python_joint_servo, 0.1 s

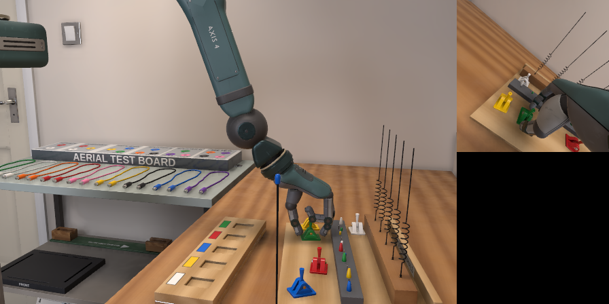R joints 70 79 81 -20 10, 293 -570 29, 12 0 -99, 21 -98 3, 18, tips 15 24 124, 16 70 125, 6 44 74. Torso joints 866. Base. Camera -522 -756 342, 90 40 -19, 40 -92 -1
arm.servo_j([1.217, 1.387, 1.422, -0.351, 0.181])
arm.gripper.move(0.018)
arm.move_thumb(0.015, 0.024, 0.124)
arm.move_index(0.016, 0.070, 0.125)
arm.move_middle(0.006, 0.044, 0.074)
torso.move(0.866)
base.move(0.000, 0.000, 0.000)

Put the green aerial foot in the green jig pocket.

arm.servo_j([1.216, 1.398, 1.416, -0.359, 0.182])
arm.move_thumb(0.015, 0.023, 0.124)
arm.move_index(0.015, 0.070, 0.125)
